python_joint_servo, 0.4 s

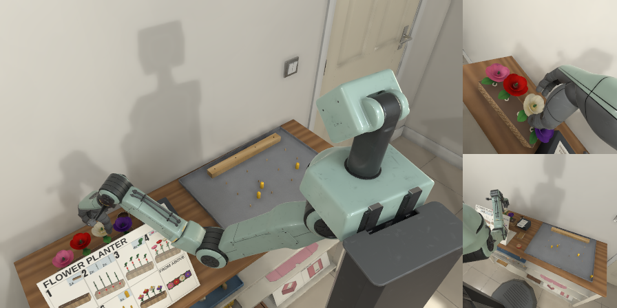R joints -50 41 87 -9 -92 12, 548 536 199, 0 0 -100, 83 56 0, 61, tips 19 16 149, 31 96 150, 9 97 150, -13 49 80. Torso joints 635. Base. Camera -337 438 1215, 68 -30 -67, -41 -91 -1
arm.servo_j([-0.873, 0.719, 1.517, -0.163, -1.610, 0.213])
arm.gripper.move(0.061)
arm.move_thumb(0.019, 0.016, 0.149)
arm.move_index(0.031, 0.096, 0.150)
arm.move_middle(0.009, 0.097, 0.150)
arm.move_ring(-0.013, 0.049, 0.080)
torso.move(0.635)
base.move(0.000, 0.000, 0.000)

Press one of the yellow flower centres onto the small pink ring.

arm.servo_j([-0.873, 0.723, 1.519, -0.163, -1.617, 0.212])
arm.gripper.move(0.060)
arm.move_thumb(0.019, 0.018, 0.149)
arm.move_index(0.031, 0.095, 0.150)
arm.move_middle(0.008, 0.095, 0.150)
arm.move_ring(-0.013, 0.049, 0.079)
base.move(0.000, 0.000, -0.001)
